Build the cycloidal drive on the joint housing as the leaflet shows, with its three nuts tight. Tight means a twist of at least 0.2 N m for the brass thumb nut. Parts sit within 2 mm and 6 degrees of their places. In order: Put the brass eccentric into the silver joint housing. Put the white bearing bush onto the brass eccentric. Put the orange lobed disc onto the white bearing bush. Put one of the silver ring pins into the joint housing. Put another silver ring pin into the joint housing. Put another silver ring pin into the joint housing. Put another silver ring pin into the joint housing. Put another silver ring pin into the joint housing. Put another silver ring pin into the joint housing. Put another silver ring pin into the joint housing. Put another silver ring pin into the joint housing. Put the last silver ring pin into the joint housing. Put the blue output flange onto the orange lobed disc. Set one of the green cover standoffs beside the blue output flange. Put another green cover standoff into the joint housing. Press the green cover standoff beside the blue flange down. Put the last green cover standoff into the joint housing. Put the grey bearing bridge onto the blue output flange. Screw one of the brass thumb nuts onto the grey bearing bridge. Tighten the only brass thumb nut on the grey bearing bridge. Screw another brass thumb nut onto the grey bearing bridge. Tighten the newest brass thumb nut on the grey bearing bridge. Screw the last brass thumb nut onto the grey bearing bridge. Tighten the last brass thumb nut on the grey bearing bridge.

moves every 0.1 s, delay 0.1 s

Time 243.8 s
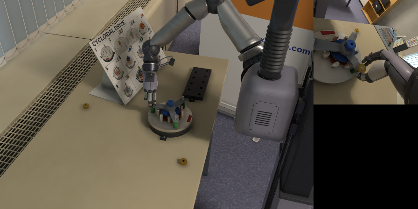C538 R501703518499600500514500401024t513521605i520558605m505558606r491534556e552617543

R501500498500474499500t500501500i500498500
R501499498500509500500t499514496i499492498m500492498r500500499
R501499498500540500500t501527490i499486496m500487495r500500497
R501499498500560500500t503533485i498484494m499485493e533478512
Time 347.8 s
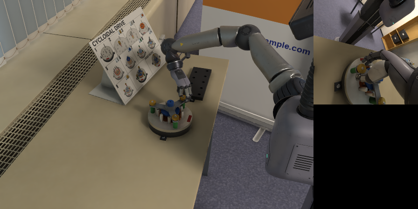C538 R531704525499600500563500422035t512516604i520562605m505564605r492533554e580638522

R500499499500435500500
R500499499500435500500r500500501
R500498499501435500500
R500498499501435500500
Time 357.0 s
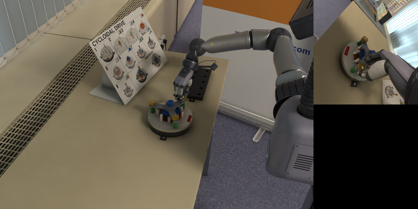C538 R531704525500600500434500425018t513524605i520555605m505554605r492536547e615645530

hold
R501499497501498500500t502519494i498492498m500491497
R501499497500496500500t500506499i499497500m500497499
R501499498500490500500t500499500i500501500m500501500
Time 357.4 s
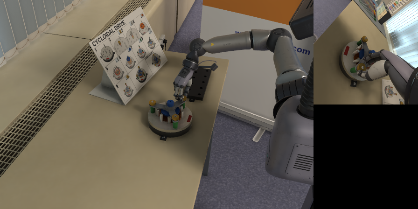C538 R531704525500600500434500425019t513523605i520556605m505554605r492536547e615645530

R501499498501472500500t500498500i500502500m500502500
R501499498501453500500t500497500i500503500m500503500
R500499498501440500500t500496500i500504500m500503500
R499499498500435500500t500494500i500507500m500506499r500499504
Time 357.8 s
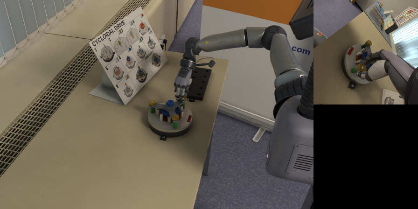C538 R531704525500600501467501406025t513521605i520558605m505558606r492536547e602640529

R499500498499434500500i500504500r500497505
R499500498499434500500m500503500r500498506
R500499498500435500500t500499500r500499505
R500499498500435500500r500500504
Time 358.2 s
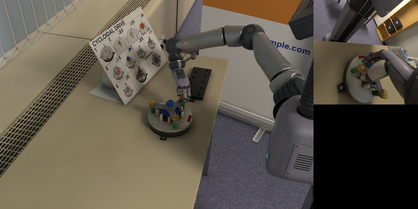C538 R531704525499600500546500411035t513516605i520563605m505563605r492534552e583639523

R500499499500435500500
R500499499500435500500
R500499499500435500500
R501498499501435500500
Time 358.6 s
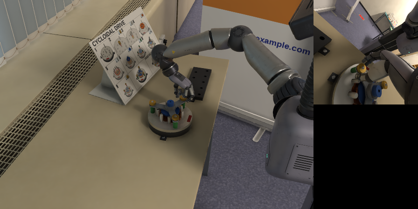C538 R531704525499600499596501472035t513516605i520563605m505563606r492534555e576636519

R501498499501435500500
R501498499501435500500
R500499499500435500500
R500499499500436500500
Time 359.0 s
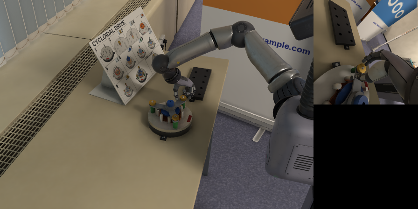C538 R531704525500600500586501551035t513516605i520563605m505563606r492534555e580631519

R500499498500436500500
R501499498500436500500t500505500i500496500m500495500
R500499498500435500500t500506500i500489500m500494500
R500499499501438500500t500506500i500492500m500494500
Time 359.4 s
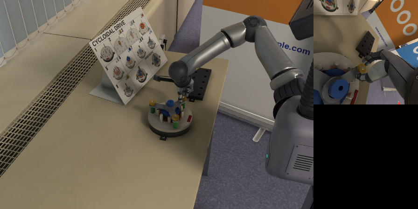C538 R531704525500600499523501597031t513518605i520561605m505561606r492534555e594630524

R500499498501452500500t500506500i500494500m500494500
R500500498501474500500t499501500i500499500m500494500
R500500498500509500500m500494499
R499500499500539500500t500513496i498491497m500494497e464489490
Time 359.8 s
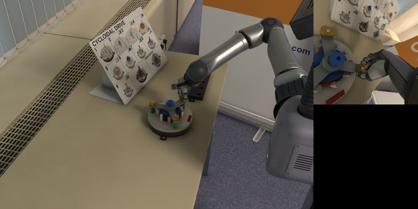C538 R531704525500600500473500596022t513521605i521556606m505555606r492534555e603633527

R499500498500558500500t502526490i498485495m500489494r500500498
R499500498500565500500t504531487i497484494m499487493
R500499498500567500500t506532486i497483494m499486493r500500497
R500499499500567500500t507532486m499485493
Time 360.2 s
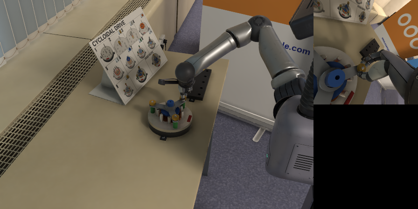C538 R531704525500600499539501592018t510524604i520555605m505554605r492534553e586630521

R500499499500567499500i497482493r500500498
R500499499500566499500r500500498
R500499499500566500500
R500499499500567500500t507532485i498481493m501487494r500500498
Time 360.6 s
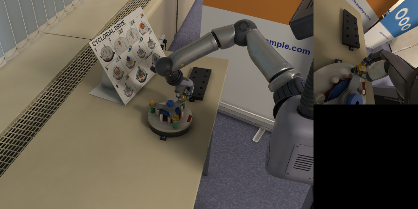C538 R531704525500600499597500524018t511524604i519555605m503553604r492534551e577634518

R500499500500567500500
R501499500500566500500r500500498
R501499500500566500500
R501499500500565500500
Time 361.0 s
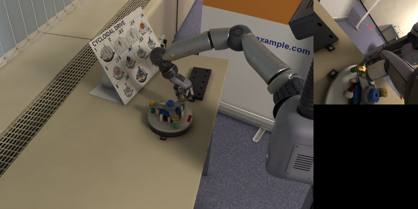C538 R530704525499600500589501454018t512524604i519555606m505553604r492534549e578638520

R502499500500556500500r500501499
R502498500500545500500
R502499499500537500500
R502499499500535500500
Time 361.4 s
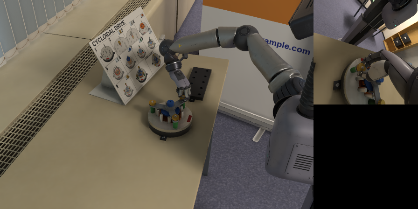C538 R530704525500600500542501409017t510524604i519555605m505553605r492535548e586639525

R502499499500534500500r500501499
R502499499500532500500
R501498499500522501500t511532485
R501498499500512501500
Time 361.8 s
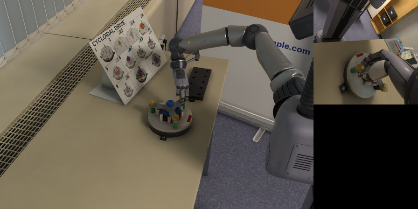C538 R531704525500600500503500400017t507524604i520554605m505553605r492536547e595640528

Rt514531486
hold
Rt515532485
R501499499500500500500t511525491i498486495m500490496
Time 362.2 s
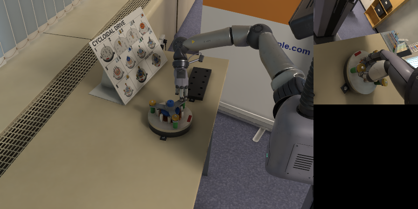C538 R530704525500600500497500400017t508524604i520554605m505553605r492536547e596640528

Rt504509498i499495499m500496499
Rt499499500i500501500m500501500
Rt499498500i500502500m500502500
R501499499t500497500i500504500m500503500
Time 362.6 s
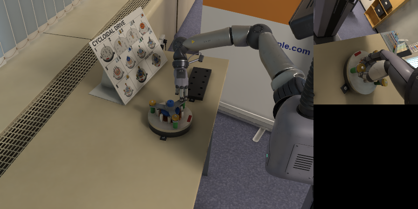C538 R531704525500600500497500400021t507522604i520555606m505555605r492536547e596640528

Rt501497500i500504500m500504500
Rt504492500i500507500m500509500r500499504
Rt504495500i500505500m500506500r500498505
Rt504497500r500498506
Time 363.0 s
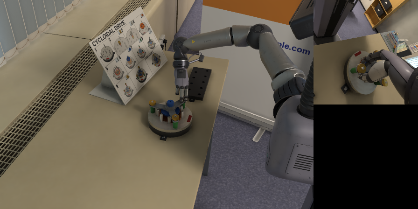C538 R531704525500600500497500400032t509517604i520561606m505561605r492535549e596640528

Rt503500500r500499505
R500499499500496500500
R500499499500477500500r500500502
R500499499500458500500
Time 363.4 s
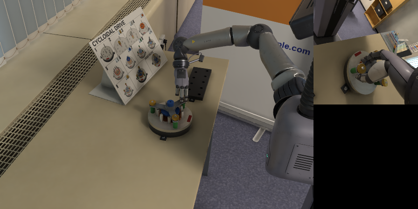C538 R531704525500600500500500400035t512515604i520563606m505563605r492534554e594640527

R500500498500458500500r500500501
R500500498500471500500
R502499499500486500500
R502499500
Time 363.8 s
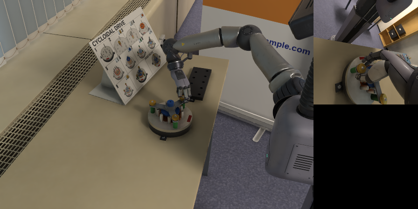C538 R531704525499600500543500410035t512516604i520563606m505563605r492534555e585640524

R501499499
Rt500504500i500495500m500496500
Ri500494500m500495500
Rt500504500i500494500m500495500
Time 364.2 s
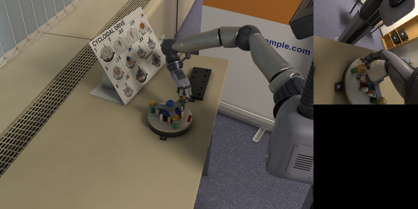C538 R531704525499600500545500411032t512517604i520561606m505561605r492534555e585640524

Rt500504500i500494500m500495500
Ri500494500m500495500
Rt500504500i500493500m500495500
R500499499500501500500t500499500i500498499m500497500
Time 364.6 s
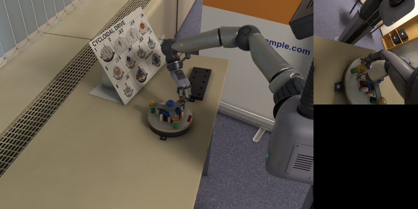C538 R531704525500600500545500411022t512520604i520555606m505556605r492534555e585639524

R500499499500508500500t501512497i499493497m500495497r500500499
R500500499500517500500t503524492i498487495m500490495r500500497
R501499500500523500500t504533486i497483494m499486493
R501499499500525500500i497483494
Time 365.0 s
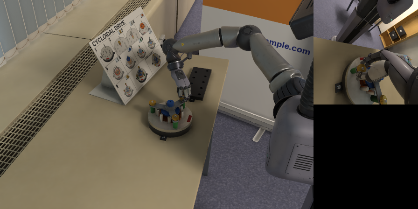C538 R531704525500600500534500406019t511522604i521553605m506554605r492534554e588640526

R500499499500525500500t506532486i496483493m499484493r500500498
R500499498500525500500t509531487r500500498
R499499499501525500500r500500498
R499499499501524501500t513532486r500500498
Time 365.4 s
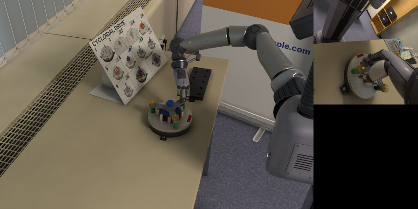C538 R531704525500600500504500400018t506523603i520551605m505555605r492534551e596640528

R498499499500517501500
Rt515532486m499483492r500500498
R498499499500503500500
hold
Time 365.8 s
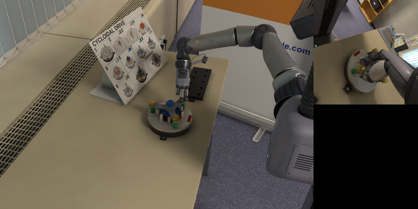C538 R531704525499600500486500401018t506523603i520551605m505555605r492534549e600641529

Rt516532485r500501499
R499499500500502500500
R499499500500510500500
R500499500500518500500
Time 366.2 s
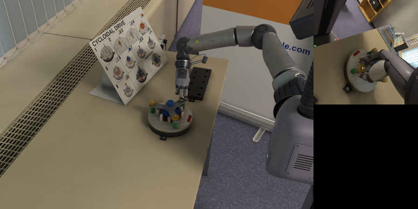C538 R531704525499600500484500401018t508523604i520553605m505553605r492535548e600641529

R502499499501516500500t514532485i497481492m499487493r500501499
hold
hold
R502499498500502500500
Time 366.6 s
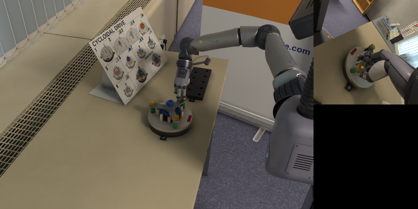C538 R530704525499600500469500405016t508524603i522553605m503552604r492536547e604641529

Rt516532485i495480492m501488495
hold
R503499498500502500500
R503499499500510500500
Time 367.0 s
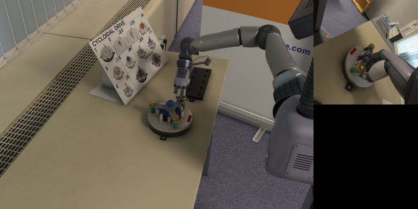C538 R530704525499600500468500405016t508524603i521554606m504552604r492536547e604642530

R503499499500517500500t517532485i496479491
R503499498500516500500
Ri495477490m500490495
Rt517531484i490477489
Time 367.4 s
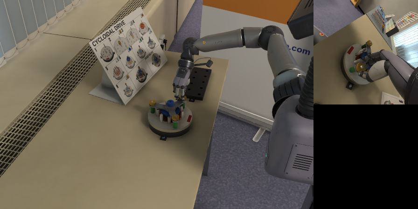C538 R530704525499600500453499412013t509525603i527552605m504549604r492536547e609643530

hold
Ri498477491m501492496
Rt512524491i498483494m501494497
R506498497500500499500t505508498i498494498m500498499
